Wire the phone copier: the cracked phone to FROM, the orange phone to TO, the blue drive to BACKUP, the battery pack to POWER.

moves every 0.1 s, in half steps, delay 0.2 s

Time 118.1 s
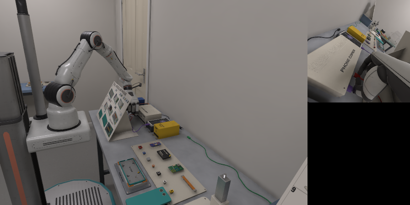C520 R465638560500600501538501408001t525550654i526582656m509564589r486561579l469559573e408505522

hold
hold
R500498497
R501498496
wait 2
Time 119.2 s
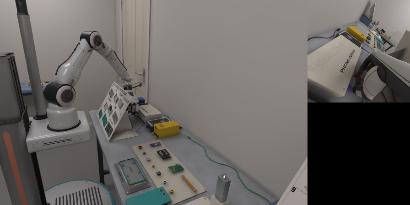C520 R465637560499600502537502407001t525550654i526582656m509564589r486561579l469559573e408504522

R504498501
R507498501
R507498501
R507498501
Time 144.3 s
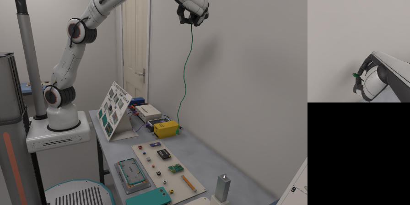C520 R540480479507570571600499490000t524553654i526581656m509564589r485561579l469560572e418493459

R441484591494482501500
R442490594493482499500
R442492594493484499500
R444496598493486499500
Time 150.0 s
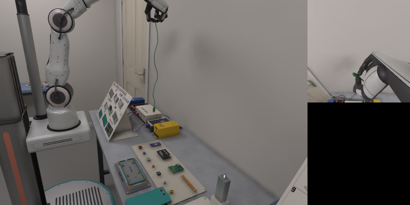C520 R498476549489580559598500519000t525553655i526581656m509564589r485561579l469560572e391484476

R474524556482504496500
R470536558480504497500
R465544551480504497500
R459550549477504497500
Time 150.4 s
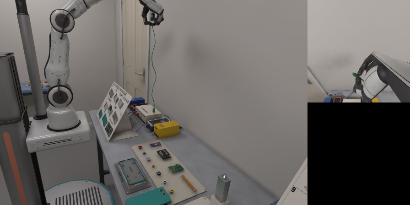C520 R493481561493587549599500515000t525553655i526581656m509564589r485561579l469560572e390484478

R450556547475504496500
R445562548475502496500
R440564547477500497500
R442564548478502498500
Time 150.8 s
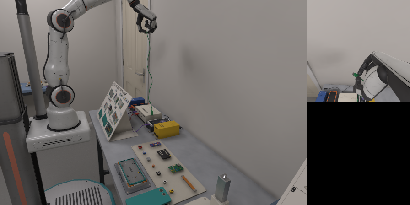C520 R484494571497595532599499512000t525553655i526581656m509564589r485561579l469560572e387484480

R443564550483502499500
R444566552484500500500
R442564554484500500500
R441566556487502500500
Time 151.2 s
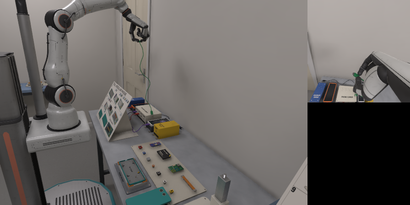C520 R471509581499598518599499511000t525553655i526581656m509564589r485561579l469560572e385483481

R442568554487502500500
R445568551489502501500
R448570551492502501500
R450572547492502501500
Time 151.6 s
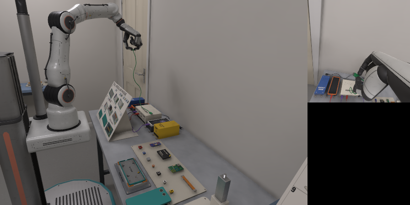C520 R459524593501600507600499509000t525553655i526581656m509564589r485561579l469560572e385484487

R454576543492504501500
R454582540492504501500
R454586540492506501500
R456590537494510501500
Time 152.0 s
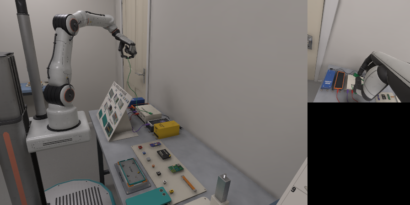C520 R449539602501600500600499506000t525553655i526581656m509564589r485561579l469560572e386486496

R460594535494512501500
R466596527496512502500
R474594517497514500500
R484594508500520500500
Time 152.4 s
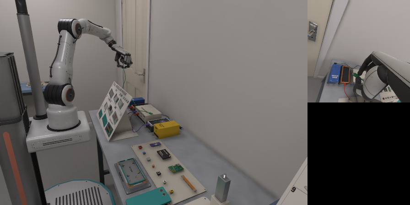C520 R439562611501600494600499498000t525553655i526581656m509564589r485561579l469560572e386491508

R489594504503526500500
R492598501504532501500
R493598499504534501500
R494596501506536499500
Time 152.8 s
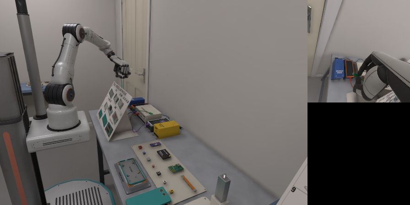C520 R435583614500600494598499481000t525553655i526581656m509564589r485561579l469560572e386496518

R494596501506538499500
R494592501506538499500
R496588499504538498500
R497580498504536498500
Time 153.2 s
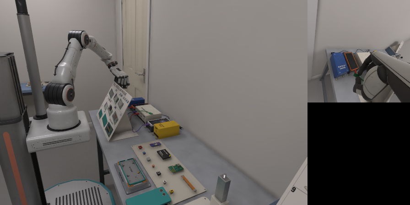C520 R434602614499600497590499457000t525553655i526581656m509564589r485561579l469560572e387504529

R498572499503534500500
R506562499502536501500
R511556499500536500500
R517550498500536500500
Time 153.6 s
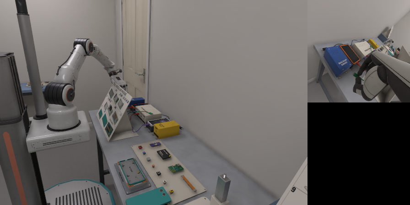C520 R433622615500600499572499431000t525553655i526581656m509564589r485561579l469560572e390515540

R516544500500536500500
R513538500500532497500
R507534501498526496500
R504518501
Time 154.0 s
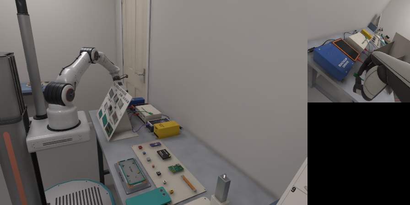C520 R437633615501600499550498413000t525553655i526581656m509564589r485561579l469560572e395528548

R501504498500504500500
R500496497
hold
hold
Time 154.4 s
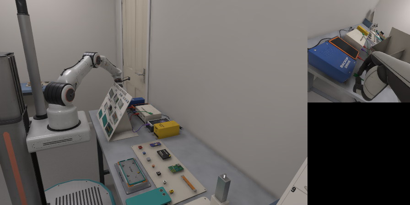C520 R438637615502600497541497409000t525553655i526581656m509564589r485561579l469560572e397536551

hold
R502498501503500500500
R504498501506502499500
R507498501
R507498501
R506498502
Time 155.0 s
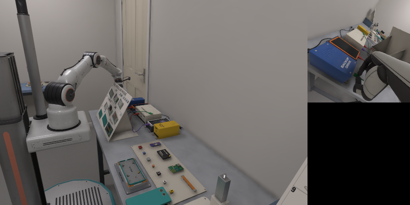C520 R438637616502600499541498409000t525553655i526581656m509564589r485561579l469560572e397535551

R504498501
R504498501
R506498499
hold
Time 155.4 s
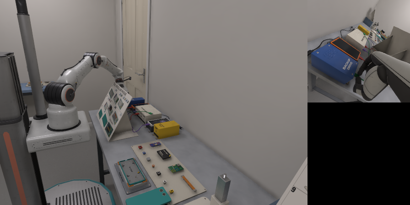C520 R440637617502600500541499409000t525553655i526581656m509564589r485561579l469560572e398536551

R503498500
hold
hold
hold
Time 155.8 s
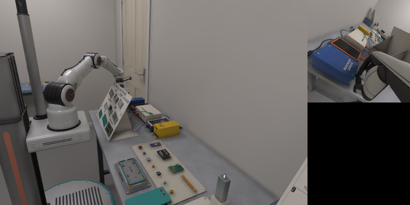C520 R441637617502600500541499409000t524553655i526581656m509564589r485561579l469560572e398537552

Rt502517491i503483490m500500501r500500501
Rt503521488i504479487
Rt503522488r500501500
Rt503523487i505478486m500500499
R503496502500502500500i503477486
R505496504500504500500
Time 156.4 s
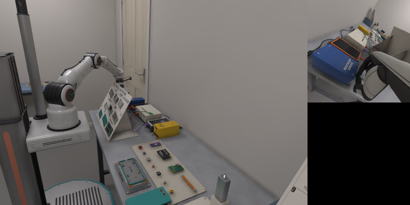C520 R441638617502600499541499409000t525554654i527581657m509564590r486561580l469560573e398537552

R506496502500504500500
R508496503498504499500
R508496506498506499500
R508498506500506500500
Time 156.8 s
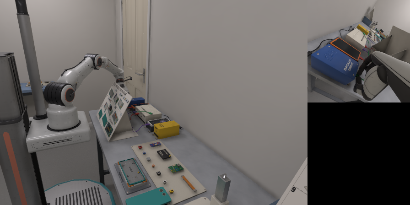C520 R441637617502600499538498408000t524554655i527581657m509564589r486561580l469560573e399539552

R511496506500504500500
R512496507
R513498505500502497500
R513498503t505521488i504476485r500500499
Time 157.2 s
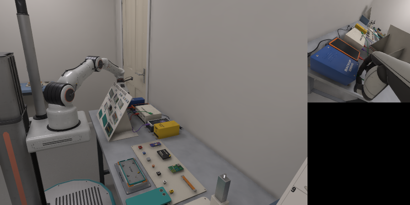C520 R441637618502600498533497406000t523555654i527582657m509564589r486561580l469560573e400543554

R515498504500498500500
R516496502
hold
Rt505522487
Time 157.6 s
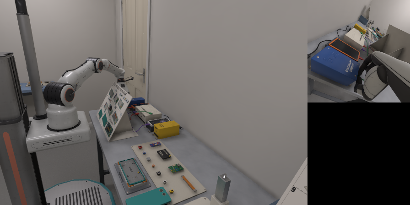C520 R442637618503600497532496405000t523555655i526582657m509564589r486561580l469560573e400545554

hold
hold
R515498504495498496500
R513498505491498495500
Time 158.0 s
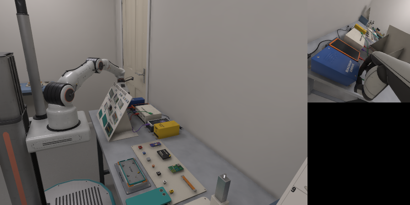C520 R442637618503600497532496405000t522555655i526582657m509564589r486561579l469560572e400545554

R509500505491500495500
R508500503
R510500503500498500500
R513500500508496503500
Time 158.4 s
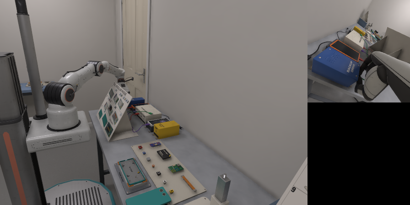C520 R443637619505600492532491406000t521555654i526582658m509564589r486561579l469560572e400552556

R514500498513498505500
R512498497515498507500
R511498499511498506500
R512500501
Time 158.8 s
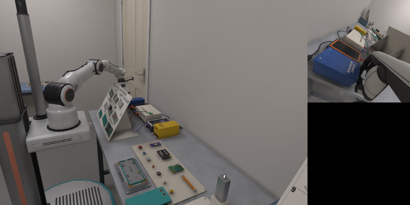C520 R443637619504600497532496405000t521555654i526582658m509564589r486561579l469560572e400547555

R510500503496498499500
R510500503491498495500
hold
hold
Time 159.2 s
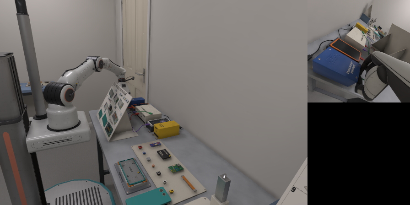C520 R443637619501600500533499405000t520555654i526582658m509564589r486561579l469560572e401544553

hold
R507500501t503511494i502487493
R504498498t500501500i500499500
R495486493502496501500t500499500i500501500
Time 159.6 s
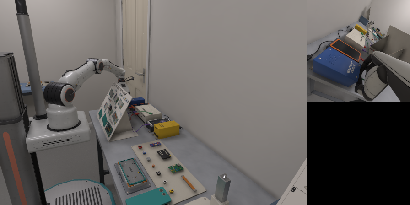C520 R443637619503600497532496405000t520555654i526582658m509564589r486561579l469560572e401546554

R480472487503494502500t500498500i500502500
R462470478503492502500t500497500i500503500
R453476473504492501500t501494500i499505499m500499505r500498503l501498503
R456484475504494501500t503493500m500499508r500499505l501497504
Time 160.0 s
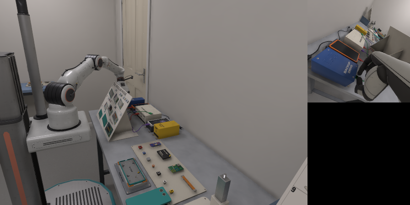C520 R441634617502600499535498407000t520553654i525583658m509564589r486561579l469560572e399540553

R465486480502496501500t503495500m500499508r500496507l501497508
R481492488m499500509r500498508
Rt501499500m500500503r500499506l500500505
Rm500500503r500501505l500500502
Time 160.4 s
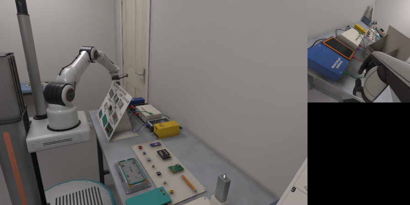C520 R432631613502600502540501408007t523546654i525588657m509562597r486558586l469556579e394527547

Rt501500500m500500503r500500503l501500502
R502498494t501498500i500501499r500500503l501500502
R518492476500510500500m500500503l501500502
R539488457500520500500i500501500m500500503r500500501
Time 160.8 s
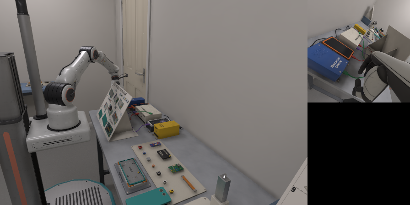C520 R432631613502600501540500408008t524546654i525588657m509562602r486557592l470556583e394527547

R555484439499526502500
R563480430499532502500
R568478426499534502500
R570478423497534500500
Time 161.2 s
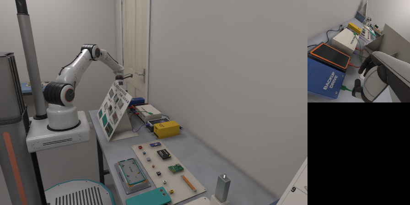C520 R439629605502600501528500404011t524544654i525590657m509562605r486557594l470556584e399523544

R569480425497534500500
R570480423497536500500
R568482423497534500500
R568480423497534500500
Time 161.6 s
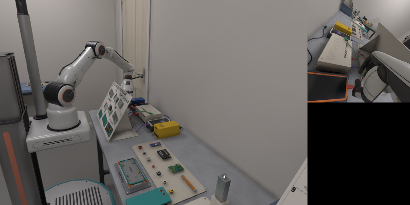C520 R457624587501600500498500400011t524544654i525590657m509562606r486557594l470556584e409519537

R568480423497534500500
R569480425497534500500
R569482425497534500500
R568482423497534500500
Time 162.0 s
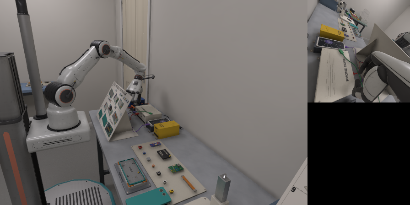C520 R472620571500600498472498404011t524544654i525590657m509562606r486557594l470556584e419517529

R566482425499534502500
R561482431500532500500
R550486443498524499500
R535488459498516499500
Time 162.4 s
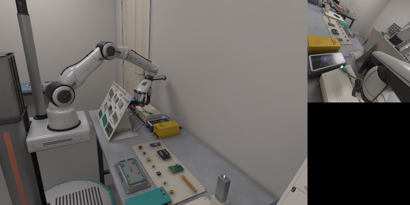C520 R487616555498600498448497415011t524544654i525590657m509562606r486557594l470556584e429518521

R517494478498508499500
hold
R498500499500500500500
R498498499
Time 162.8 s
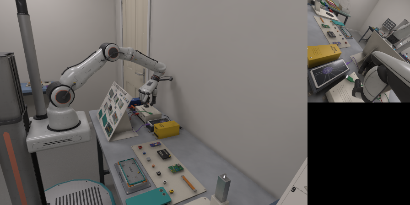C520 R494614548498600498439497421011t524544654i525590657m509562606r486557594l470556584e435519517

hold
R498500499500502500500
R501516496498506499500
R504532495498512499500
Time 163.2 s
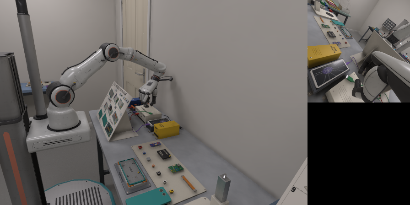C520 R494614548498600498439497421011t524544654i525590657m509562606r486557594l470556584e435520517

R504538495500512500500
R504534495502508501500
R502528497500504500500
R500524497
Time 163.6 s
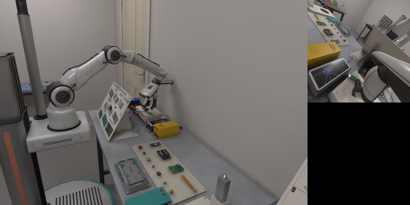C520 R494622547497600497433496426011t524544654i525590657m509562606r486557594l470556584e437523518

R500524497501502498500
R500520497
R498512499
hold
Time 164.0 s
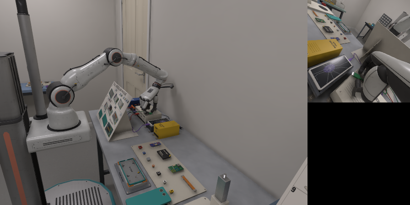C520 R495627547498600497432496427011t524544654i525590657m509562606r486557594l470556584e439526518

hold
Rt500505501i500496501
hold
Ri500496501
Rt500502500i501496500
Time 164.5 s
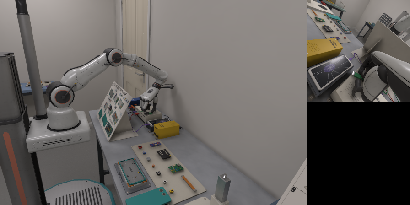C520 R495628547498600497432496427007t525546654i525588656m509562606r486557594l470556584e439526518

Ri501496500
R498506496t499502500i500496500
Rt500500499i500499500m500500499
Rt501504498i501496498m500500496r500500496l500500497
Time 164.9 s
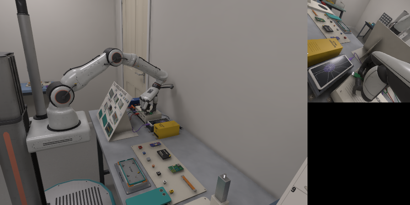C520 R495628547498600497432497427002t525549654i526584656m509562606r486557594l470556584e439526518

Rt501509496i501492496m500499495l501500496
Rt501510496i501491496m500500495r500500496
Rt501510497i501491497m500500495r500500496l501501496
Rm500500496r500500496
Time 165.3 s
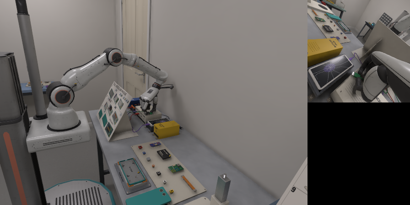C520 R495628547498600497432497427001t525550653i526583655m509562602r486557591l470556582e439526518

Rm500500496r500501496l501501497
Rm500500496r500501496l500501497
R498500499m500500496r499501496l500501497
R498494499m500500496r499501496l500501497
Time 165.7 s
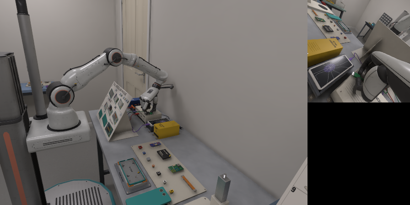C520 R495628547498600497432497427000t525550653i526582655m509562596r486558586l470557577e439526518

R497488498
R500482497t501511496i502489495m500501497r500502497l500501498
R500480497
R500480497m500502498r500502498l500501499
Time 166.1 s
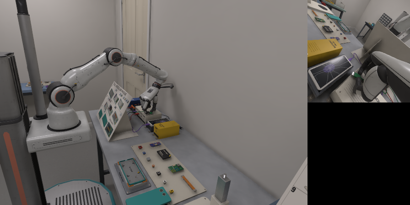C520 R494626547498600497432496427000t525551654i526583656m509562591r486559581l470559574e439526518

R498478499
R498474499
R500478497
R500490497
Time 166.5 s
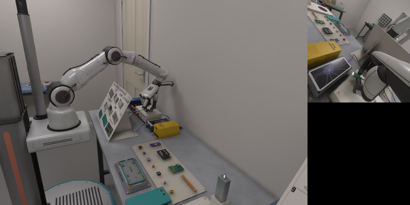C520 R495622547498600497432497427001t524551654i526583656m509564589r486561579l469560572e438524518

hold
hold
hold
R487498497500490500500
R477496497500478500500
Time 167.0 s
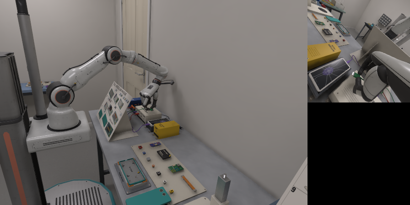C520 R495620547498600497432496427001t524551654i526583656m509564589r486561579l469560572e438523517

R467494497498470499500
R462496496498466499500
R462498496498466499500
R462500496498464499500
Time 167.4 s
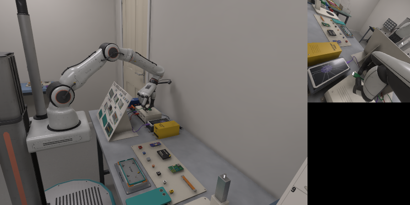C520 R491620547498600497443496418001t524551654i526583656m509564589r486561579l469560572e433518518

R464502497500464497500
R463504499501464498500
R463506499500464500500
R466508499500466500500
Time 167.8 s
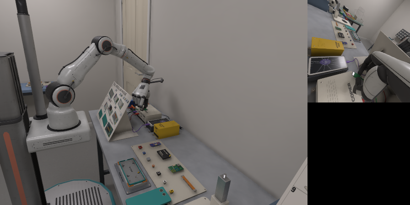C520 R483621546501600497467497406001t524551654i526583656m509564589r486561579l469560572e424510517

R470510499500466500500
R470514499502464501500
R473518502502464501500
R475520503503464500500
